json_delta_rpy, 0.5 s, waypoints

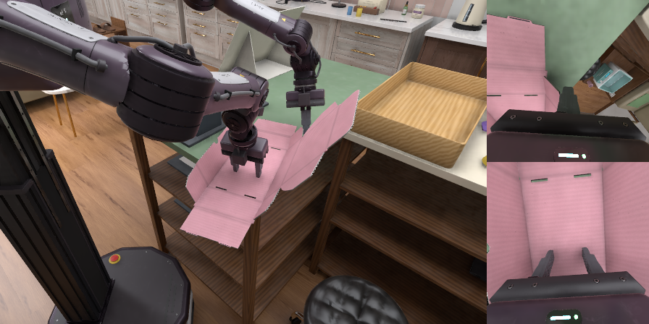R 473 20 17, 11 24 -96, 91 -42 0, 55. L 666 164 51, 7 -41 -91, 93 -29 20, 0. Base. Camera 417 -625 544, 6 79 -61, 100 -6 1

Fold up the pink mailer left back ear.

{"right": {"position": {"x": 0.0, "y": 0.0, "z": -8.0}, "rotation": {"roll": 0.3, "pitch": 0.0, "yaw": -0.2}}, "left": {"position": {"x": -80.5, "y": -5.2, "z": 10.0}, "rotation": {"roll": -0.3, "pitch": 0.9, "yaw": -0.3}}, "base": {"forward": -0.4, "left": 0.1, "turn_left": 0.0}}
